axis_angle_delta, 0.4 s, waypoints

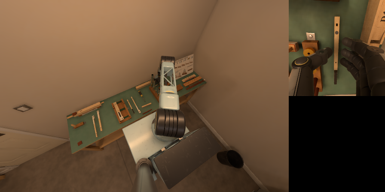R 722 -446 48, 5 1 -100, 100 1 5, 20, tips 0 -23 176, 30 21 178, 0 20 178, -30 20 178. Base. Camera 0 171 1228, 45 -24 -86, -47 -88 0

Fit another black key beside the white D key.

position: 0.1 0.0 -0.6; rotation: -0.30 -0.14 0.94 0.4; gripper: 2.0; thumb: 0.0 0.0 0.0; index: 0.0 0.0 0.0; middle: 0.0 -0.1 0.0; ring: 0.0 0.0 0.0
base: 0.0 0.0 0.0
